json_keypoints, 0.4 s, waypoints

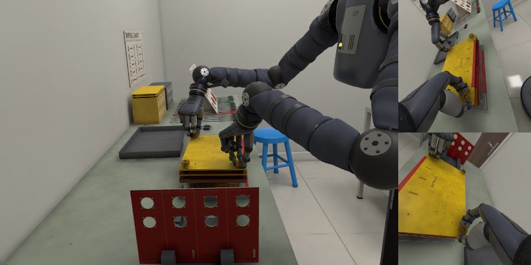R 551 -231 108, -1 -1 -100, 41 91 -1, 17, tips 15 30 124, 23 62 124, 6 63 124, -10 40 59, -21 40 53. L 406 54 109, 1 2 -100, -45 89 1, 15, tips 16 -32 124, 24 -62 124, 5 -62 125, -10 -40 60, -21 -39 54. Base. Camera 456 884 448, 7 -95 -29, -100 -6 -5
{"right": {"points": [551.7, -229.9, 228.0, 543.6, -247.8, 108.2, 558.6, -214.0, 107.8], "thumb": [15.3, 30.4, 124.0], "index": [23.3, 62.3, 124.5], "middle": [6.5, 62.5, 124.3], "ring": [-9.7, 40.0, 58.8], "little": [-21.3, 40.2, 52.9]}, "left": {"points": [404.9, 51.7, 228.5, 397.9, 69.5, 108.7, 413.8, 38.0, 108.3], "thumb": [16.1, -31.9, 123.6], "index": [24.2, -62.3, 124.4], "middle": [4.9, -61.9, 124.9], "ring": [-9.5, -39.8, 60.1], "little": [-21.0, -39.3, 54.2]}, "base": [0.0, 0.0, 0.000]}

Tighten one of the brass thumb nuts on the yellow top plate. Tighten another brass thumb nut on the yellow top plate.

{"right": {"points": [552.0, -229.5, 228.0, 541.3, -232.1, 108.0, 562.3, -226.0, 108.0], "thumb": [17.3, 50.7, 117.1], "index": [21.8, 55.2, 122.5], "middle": [6.2, 54.5, 121.3], "ring": [-9.7, 41.5, 56.0], "little": [-21.4, 41.6, 51.3]}, "left": {"points": [406.1, 52.7, 228.4, 410.3, 62.3, 108.5, 402.2, 43.5, 108.4], "thumb": [16.1, -47.8, 118.8], "index": [22.0, -55.5, 122.7], "middle": [6.0, -53.8, 121.9], "ring": [-9.5, -40.8, 57.1], "little": [-21.0, -40.3, 52.2]}, "base": [-0.1, 0.0, 0.000]}
